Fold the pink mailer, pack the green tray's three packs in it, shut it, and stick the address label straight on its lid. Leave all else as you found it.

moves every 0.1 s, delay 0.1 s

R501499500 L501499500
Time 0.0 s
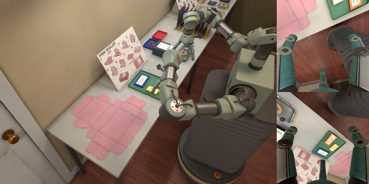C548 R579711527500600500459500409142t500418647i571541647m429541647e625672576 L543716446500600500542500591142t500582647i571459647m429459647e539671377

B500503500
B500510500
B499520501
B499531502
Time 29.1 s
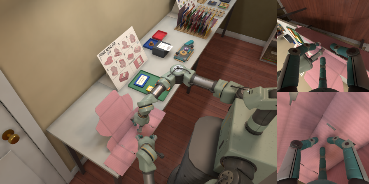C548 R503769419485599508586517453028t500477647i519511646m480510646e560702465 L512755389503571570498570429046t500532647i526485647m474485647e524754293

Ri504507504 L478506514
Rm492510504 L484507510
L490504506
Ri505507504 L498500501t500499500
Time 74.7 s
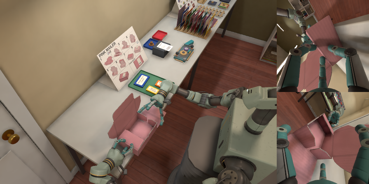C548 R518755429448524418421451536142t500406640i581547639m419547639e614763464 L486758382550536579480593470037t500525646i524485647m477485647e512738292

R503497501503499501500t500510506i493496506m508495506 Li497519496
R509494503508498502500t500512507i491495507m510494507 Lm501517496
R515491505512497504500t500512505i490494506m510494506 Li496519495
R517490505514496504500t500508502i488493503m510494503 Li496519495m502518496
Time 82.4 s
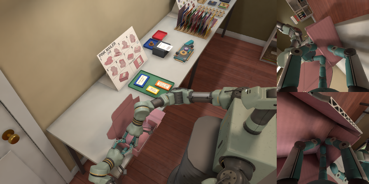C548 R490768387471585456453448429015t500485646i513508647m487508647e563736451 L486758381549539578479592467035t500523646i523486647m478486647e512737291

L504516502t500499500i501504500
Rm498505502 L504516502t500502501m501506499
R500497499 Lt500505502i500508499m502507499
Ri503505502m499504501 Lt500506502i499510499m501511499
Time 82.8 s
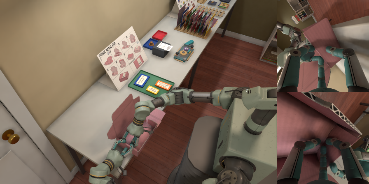C548 R490768388471585456453448429017t500485646i513510647m486510647e564736452 L486760381550537578479593469036t500518644i523480648m478480647e512738292

L504511502t500507503i498512499m501514499
Ri503504501m499503500 Lt500507503i498514499m501515499
Rm499502500 Lt500507502i497515498m502517498
Ri502503501 Lt500506502i497517498m502518498
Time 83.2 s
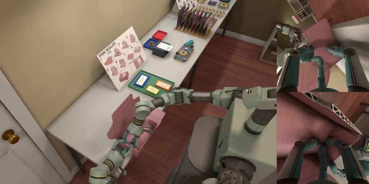C548 R490768388471585456453447429017t500485646i513510647m486510647e564736452 L486760381550537579479593470041t500522646i523478648m478478647e512738292

Rm499501500 Li497518497m502519498
Ri502503501 Li496519496m502520497
Rt500498500i503503501 Li496519496m503520497
R503493504t500490501i511508501m491506501 L503511501i496520496m504518497
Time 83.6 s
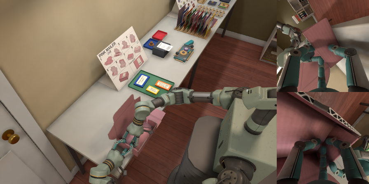C548 R490768388471585456454447429017t500485646i514509647m486510647e564736452 L486760381550537579479593470041t500526647i523480648m478481647e512738292

R508486510t500482500i521513500m481512500 L503509501t500501501i496521496m504519497
R512474517t500474500i530518498m472517498 L502505500497500500500i496521495m504520496
R516463520i521511498m482509499 L501499499496501501500i496522495m503520496
R520458524t500490500i507503499m492503500 L500492498494501503500t500498499i496522494m503520495
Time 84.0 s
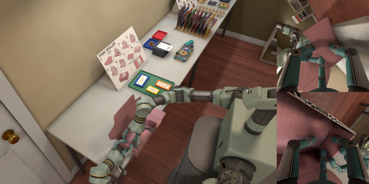C548 R492764390471585456454447429055t500467647i532520647m470519647e565734455 L486759381550537578479593469040t500528648i523484647m479484647e512737292

R524459527499502500500i498497500m500498500 L500485497491500505500t500496498m503518495
R529468534499503500500 L499479496488500508500t500494498i495516494
R535477541499505500500 L500474497484500510500t500494498i495510496m502508497
R539486546499505501500 L501472499482500512500t500494498i497503498m501501499
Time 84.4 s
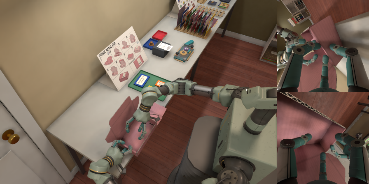C548 R500750400470584456452446430072t500457647i539523646m462522646e569728466 L485755380548547574474588461031t500529648i521501644m480500644e510733290

R541490549499506501500 L505474504481500512500t500494499i501502500m496496502
R541494548498506502500 L509482511481500512500t500496499i503499501m498487503
R540496546497507502500e555508530 L513489519481500512500t500499500i503491503m497488503
R540502541494508504500e562517523 L516494525481500512500t500502501i503488504m500490502
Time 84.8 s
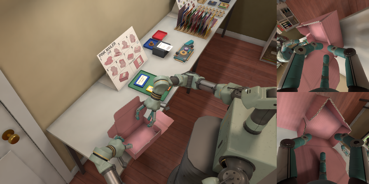C548 R512746415466584457449445434071t500457647i538522646m462522646e586727480 L485748380541567562464575444027t500523646i520504643m479500644e505721291

R538507536492510507500 L519497528482500512500i501489503
R538513530490511511500 L520501528482500512500i500491501
R537516525488512513500 L520508528482500512500t500501500
R536518519488513513500 L518519526482500512500
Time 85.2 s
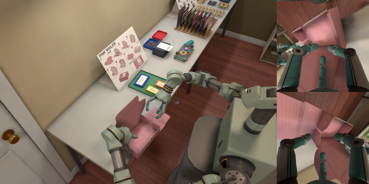C548 R528748431453576455446435447071t500457647i538522646m462522646e611735487 L492747390528586542453550427033t500524647i522490646m479488647e501713302

R534519512489513513500 L516532523483500511500
R530520502491514512500 L514541519485500510500e504508540
R526520493492514511500 L511544514488500508500
R520517489494512509500 L507539509491500506500
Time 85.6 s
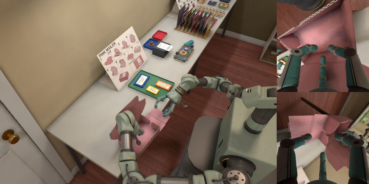C548 R538754437436562454451421463071t500457647i538522646m462522646e641744483 L497755398516596524448529420034t500525647i522487646m479488647e500711317

R514512490496509506500 L504531504
R508506493498505504500 L502524501
L501522500
L502520500
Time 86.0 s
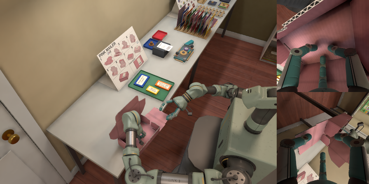C548 R545759434424550460455414476071t500457647i538522646m462522646e654752474 L499769401509599514447517417033t500523646i522487646m479488647e502715323

L502519501500501499500t500505503
L503517502t500507505
Lt500509506
Lt500511506
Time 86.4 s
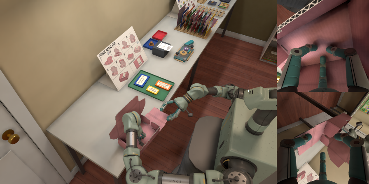C548 R545759433423550460456413476071t500457647i538522646m462522646e655752473 L498770400507599513447515417030t500519642i522487646m479488646e502715324

Lt500512507i500500501
Lt500513507m499500500
Lt500514508
Lt500515508
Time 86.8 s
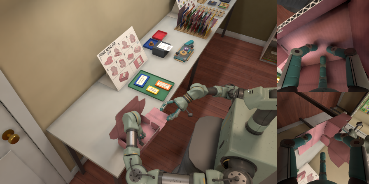C548 R545759433423550460456413476071t500457647i538522646m462522646e655752473 L498770400507599512447514417030t500520643i522487647m479488647e502715324

R499500501 Lt500516508
L503518502t500517508
hold
R499500501 Lt500518507m500499500
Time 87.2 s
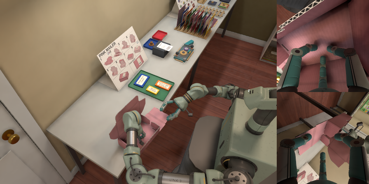C548 R545759433423550460456413476071t500457647i538522646m462522646e655752473 L498769401507599512446514417032t500521645i522487647m478488646e502715324

Lt500518507
Lt500519507
hold
R500500498
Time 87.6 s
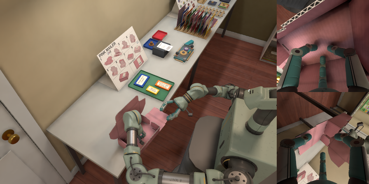C548 R545759434423550460456413477071t500457647i538522646m462522646e655752473 L499769401507599512446514417033t500522646i522487647m479487646e502715325

R506501490e504508491 Lt500518506
R510505483e508515482
R508513482
R501519489 Lt500518505m499500500
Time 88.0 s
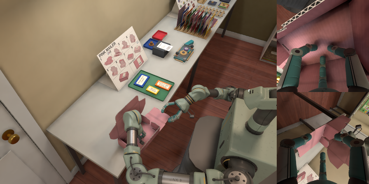C548 R548761430423550460456413477071t500457647i538522646m462522646e656755471 L499769401507599512446514417033t500523646i522487647m479487646e502714325

R492518498
R485512505
R482500509499499501500
R484489510498498503500
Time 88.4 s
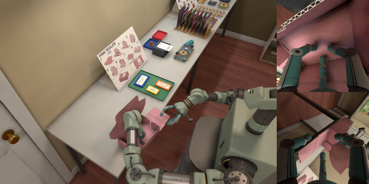C548 R546766429423550460456413476071t500457647i538522646m462522646e656759466 L499769401507599512446514417033t500523645i522487647m478487646e502715325

R488477508496495506500
R491470506494492509500
R491468503492490512500
R489469503491488514500e493495508
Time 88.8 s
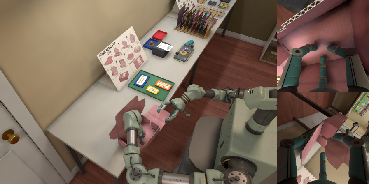C548 R541758431423541452465409479072t500456647i538522646m462522646e652757469 L499769401507599512446514417033t500523645i522487647m478487646e502715325

R487470503489488515500e488496508
R484472503488488515500e482500505
R482474501488488514500t500503499e475508497 Lt500517506m500501501
R479476499488488514500
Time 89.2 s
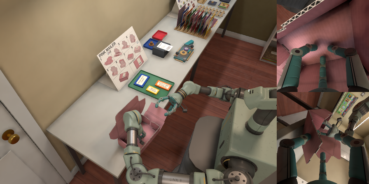C548 R537747432425520436485402488072t500455647i538522646m462522646e648756472 L499769401507599512446514417033t500523645i522487647m478487646e502715325

R477479497487489513500
R476483494488490512500t500502500
R476487490489491510500 Lm500499499
R477492488491492508500
